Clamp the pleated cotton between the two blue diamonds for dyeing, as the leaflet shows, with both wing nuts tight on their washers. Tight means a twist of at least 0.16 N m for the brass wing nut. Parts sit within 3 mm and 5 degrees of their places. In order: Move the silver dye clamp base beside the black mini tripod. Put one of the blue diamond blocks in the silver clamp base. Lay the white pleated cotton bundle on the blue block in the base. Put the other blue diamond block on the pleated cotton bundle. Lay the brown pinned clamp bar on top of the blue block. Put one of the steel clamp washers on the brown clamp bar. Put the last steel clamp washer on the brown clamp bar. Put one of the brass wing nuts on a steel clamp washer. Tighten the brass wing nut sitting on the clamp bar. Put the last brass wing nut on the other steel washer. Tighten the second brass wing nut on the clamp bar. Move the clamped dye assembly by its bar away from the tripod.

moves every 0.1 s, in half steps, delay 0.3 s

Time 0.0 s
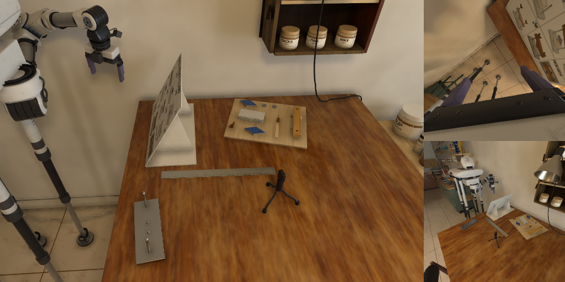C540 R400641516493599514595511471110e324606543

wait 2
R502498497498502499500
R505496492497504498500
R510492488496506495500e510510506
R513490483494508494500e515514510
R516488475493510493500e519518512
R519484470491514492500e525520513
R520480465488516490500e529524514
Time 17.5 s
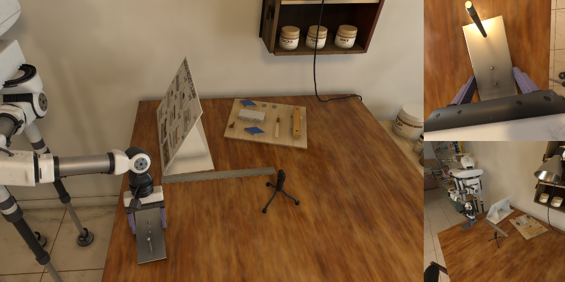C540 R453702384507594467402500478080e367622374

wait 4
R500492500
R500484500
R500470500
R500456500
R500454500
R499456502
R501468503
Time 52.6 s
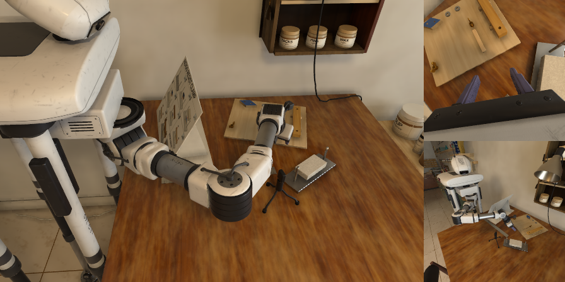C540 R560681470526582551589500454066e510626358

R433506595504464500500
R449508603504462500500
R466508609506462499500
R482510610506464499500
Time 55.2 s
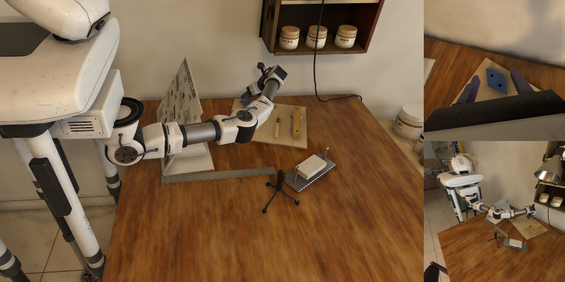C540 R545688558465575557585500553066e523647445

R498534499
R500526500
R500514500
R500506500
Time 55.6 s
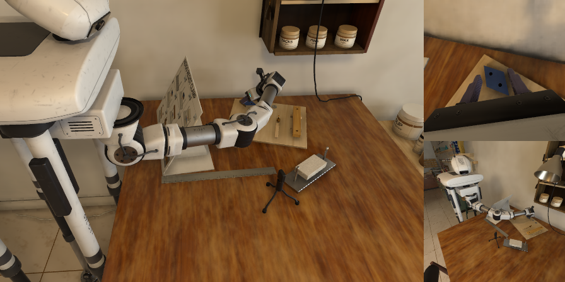C540 R544696558465574558586500552056e523652444

hold
R500500500500500500460
R500500500500500500460
R500500500500500500460
R500500500500500500460
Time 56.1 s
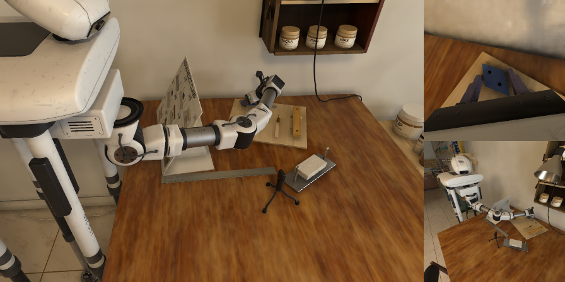C540 R545698558465574558586500552056e523653444

R500500500500500500490
R500500500500500500490
R500500500500500500490
hold
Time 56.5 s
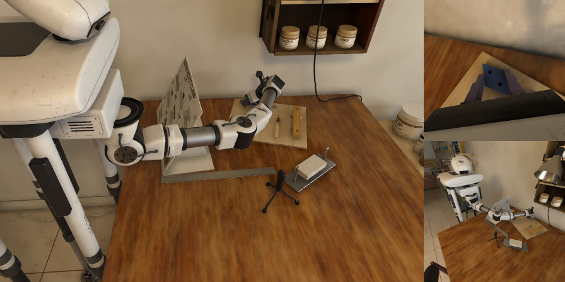C540 R545698558465574558586500552044e523653444

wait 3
R500488500
R499472497500502500500
R500454481500508500500
R501446458500518500500
R499454426500532500500
R496470402500542500500
R494478387500548500500
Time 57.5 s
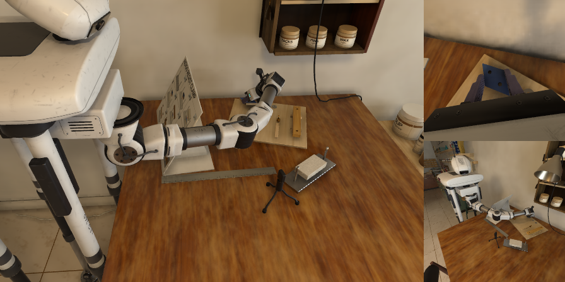C540 R544693557467574558587500550044e524650442

R494480387499548502500
R496480386501550503500
R499482386501550503500
R506484386499550502500
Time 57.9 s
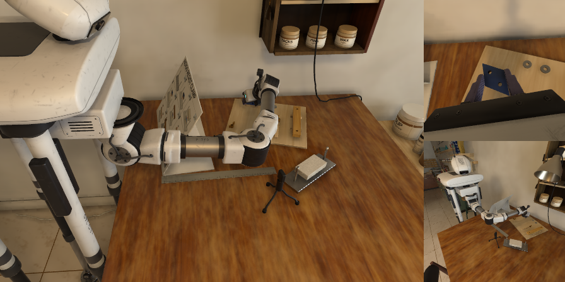C540 R544686539485574565597499524044e530644414

R515486386499550502500
R526486388500552500500
R536488390500552500500
R549490394500552500500
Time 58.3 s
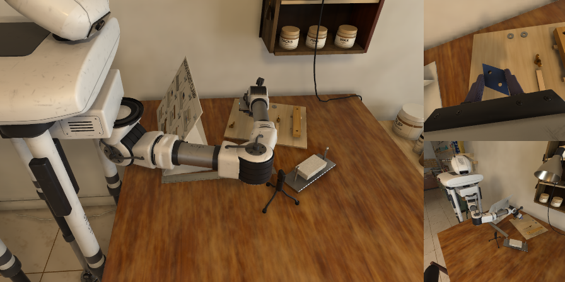C540 R544682513511574567599499485044e524630382

R559492395499552502500
R568492396499550502500
R577494402498550499500
R584498409498548499500
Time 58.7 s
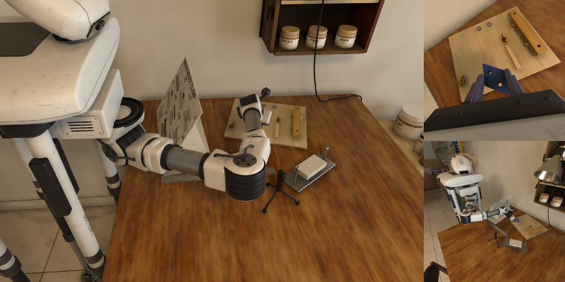C540 R551680493532573560589499454044e518626369

R590500415500548500500
R593500417500546500500
R593502417498546499500
R586506420498548499500
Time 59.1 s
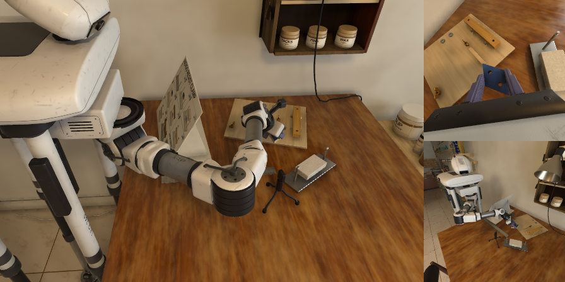C540 R568679470552574544565500424044e511626358

R578512426498550499500
R558520442500546500500e514506519
R537526460500540500500
R517528480498524499500
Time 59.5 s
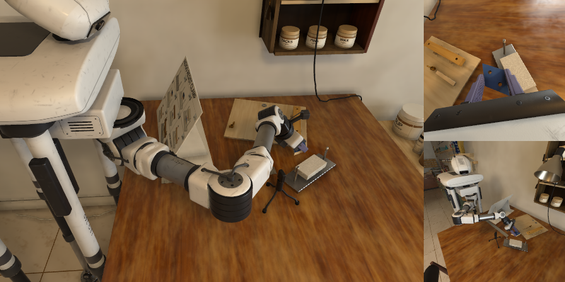C540 R584679455562574527540499408044e510627357

R506528494498510499500
R500520500
hold
hold
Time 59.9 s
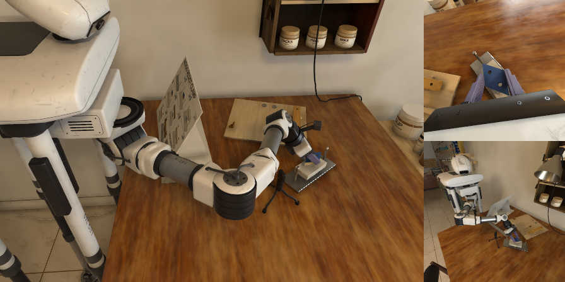C540 R592683446567573509514499401044e513629361

hold
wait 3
R500506500
R499512502
R499516502
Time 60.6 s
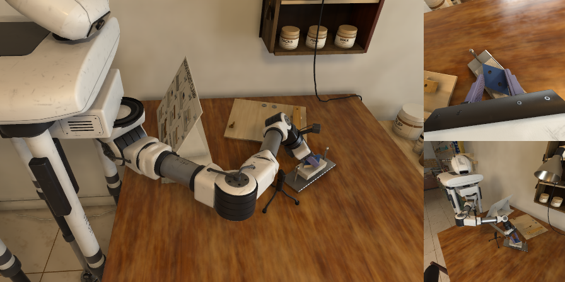C540 R592686446568573508513499401044e513631361

R499514502
R500508500
hold
hold
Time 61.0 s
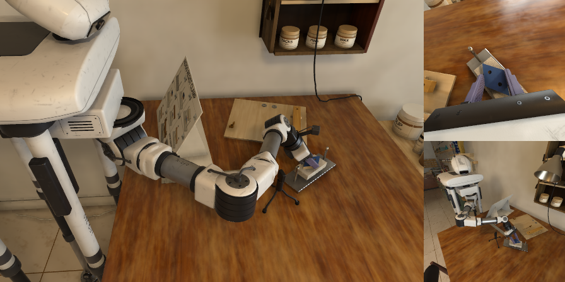C540 R592688446567573508513499401044e514632361

hold
R500500500500500500515
R500500500500500500512
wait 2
R500498500
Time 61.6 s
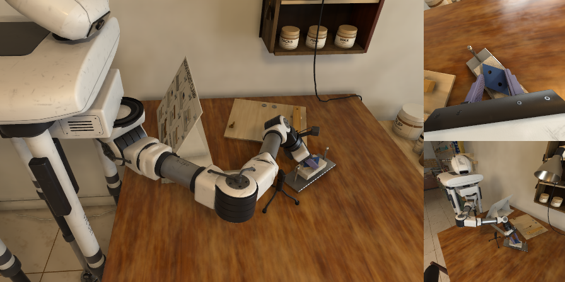C540 R592689446568573508513499401045e514632361

R500486500
R501472503499498502496
R501456517499492502500
R503450540499482502500
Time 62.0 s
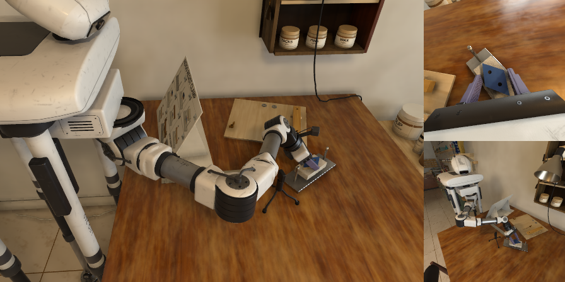C540 R592689446568573508513499401056e514632361

R504464564499472502500
R504484583499464502500
R503496592501460503500e523498538
R503498592501458503500
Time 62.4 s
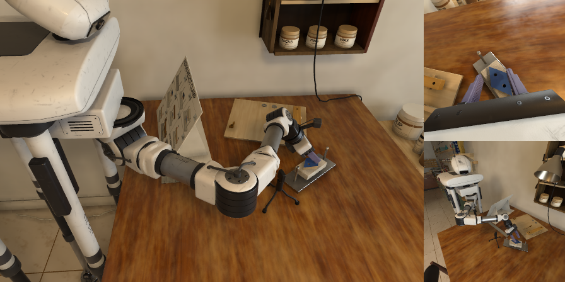C540 R593680451566574513522499402052e515627364

R504496590499458502500
R503498592498458503500
R502498594498458503500
R500498593501458503500
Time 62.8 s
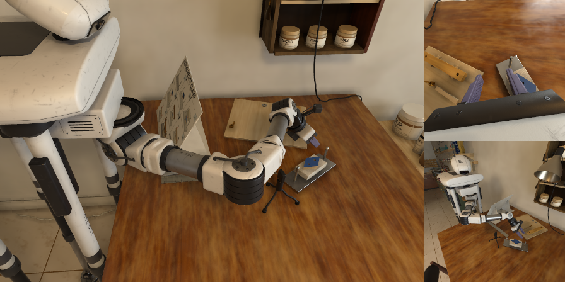C540 R594679467559575528544499410052e519627370

R501498591501458503500
R503498592499460502500
R502498594497460501500
R500502593497458501500
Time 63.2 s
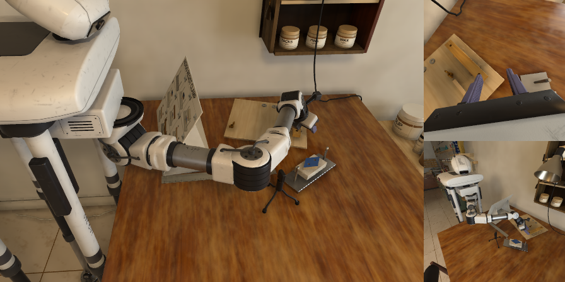C540 R594678486547577543569499427052e524629382

R502506587499458502500
R502510579499460502500
R500518564497464501500
R499526547497468501500
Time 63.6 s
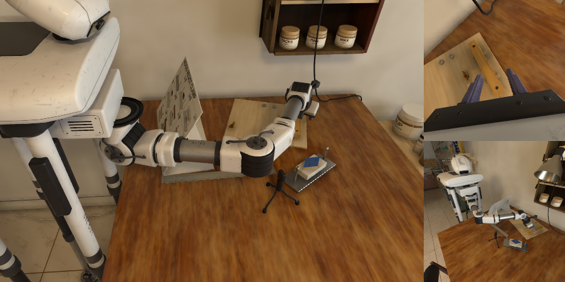C540 R595678505531579553587499450052e529634398

R499530523500480500500
R500530507500492500500
R500518500
hold
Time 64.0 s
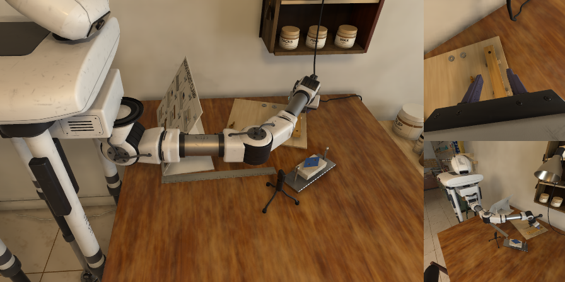C540 R595682519515580558597500474052e530639414

hold
hold
hold
hold
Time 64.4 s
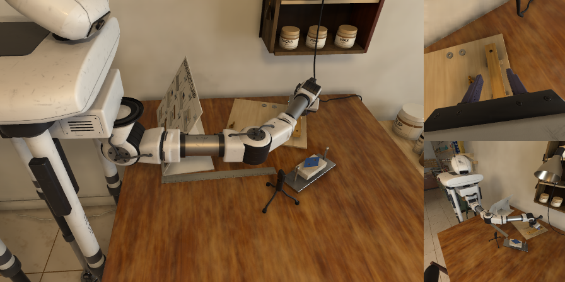C540 R595686520513580559598500478052e530642416

hold
R500514500500500500491
R500526500
R499538497500498500500
R499538497
R499536497
R500528500
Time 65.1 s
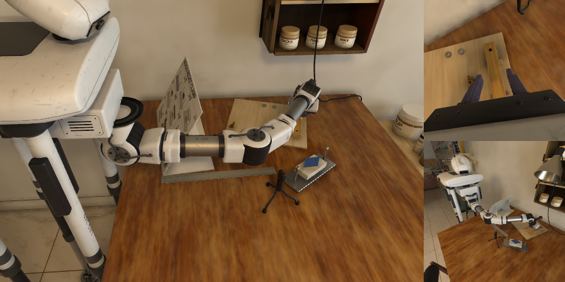C540 R595688520513580559597500478052e530643416

R500516500
hold
hold
R500500500500500500460
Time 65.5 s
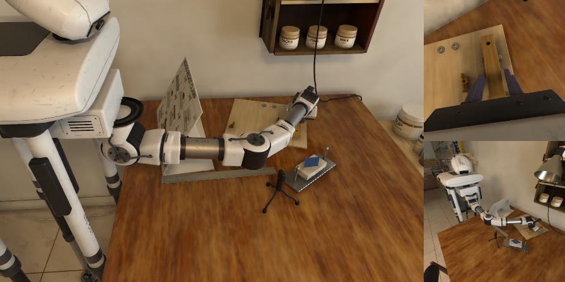C540 R595696519513580559598500479043e529647416

R500500500500500500460
R500500500500500500460
hold
R500500500500500500464
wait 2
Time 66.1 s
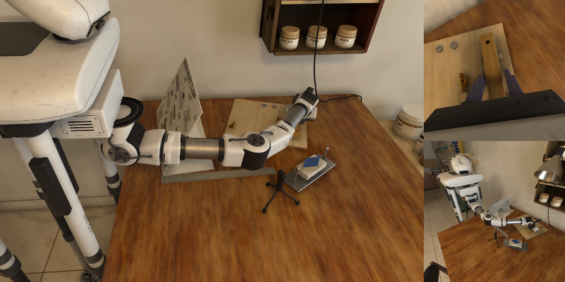C540 R595696519513580559598500479032e529647416

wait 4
R500488500
R500470500
R500442496500502500500
R500420488500506500500
R499406471500512500500
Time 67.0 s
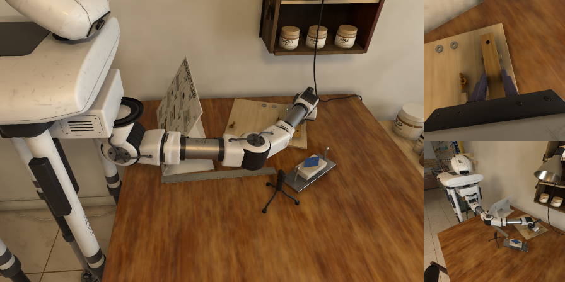C540 R595696519513580559598500479031e529647416

R499406450500516500500
R500428422500522500500
R497458401500526500500
R495482388500528500500
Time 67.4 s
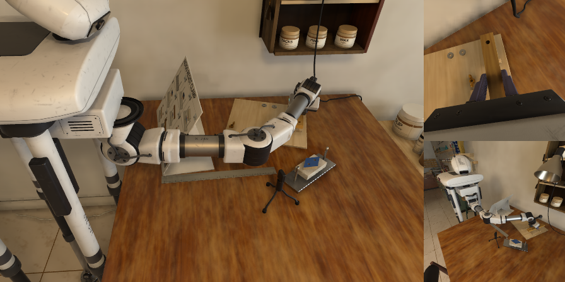C540 R595681517515580558597500474031e530639412

R495494385502528501500
R496500384499528502500
R496502384499526502500
R496500384500526500500
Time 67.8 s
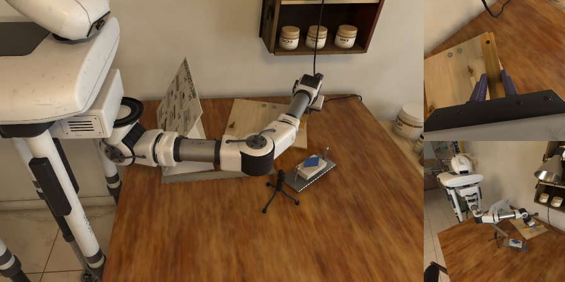C540 R594671498526580555591499458031e528631392

R497500382500528500500
R496502384500530500500
R495506388499530502500
R497518404499528502500
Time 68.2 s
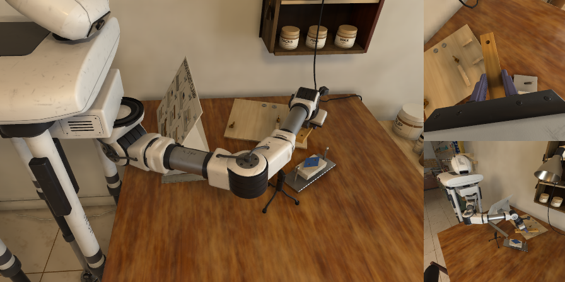C540 R593671474536580549581500441031e520628372

R498530425499526502500
R498534458500516500500
R500530486500506500500
R500518500
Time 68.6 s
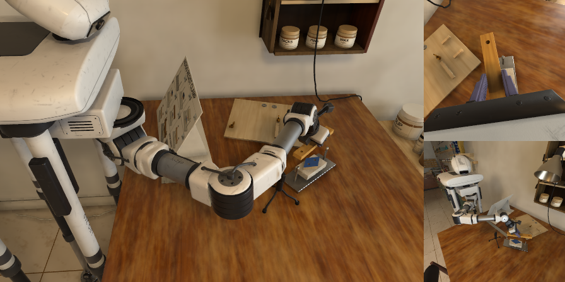C540 R592672452545580540567500426031e510626357

hold
hold
hold
R500500500
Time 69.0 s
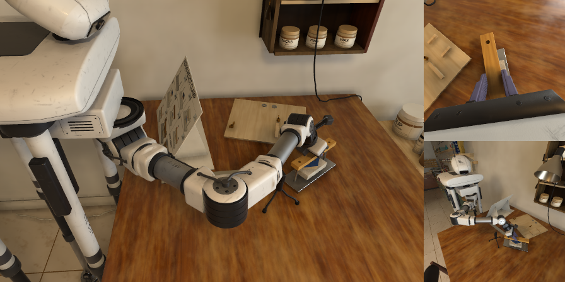C540 R592678446548580537561500421031e508627354

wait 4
R500502500500502500500
R501506498
R501510498
R499512497
R498512499
R500512500
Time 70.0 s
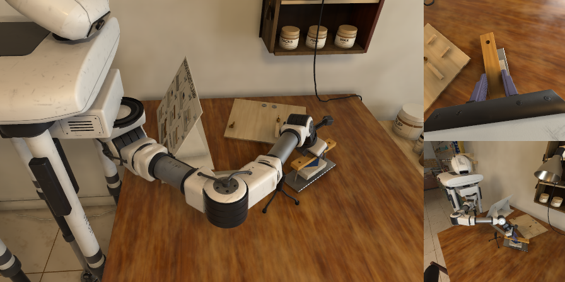C540 R592679446548580537561500421031e508628354

R500512500
R500512500
R500512500
R500510500
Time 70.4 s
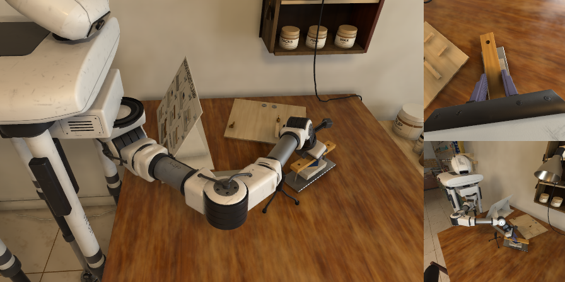C540 R592681446548580536561500421031e508629354

R500512500
R500512500
R500512500
R500510500
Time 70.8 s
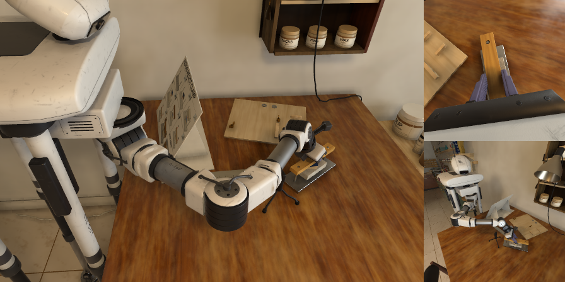C540 R592684446548580537561500421031e508630354

hold
hold
R500500500500500500514
R500500500500500500512
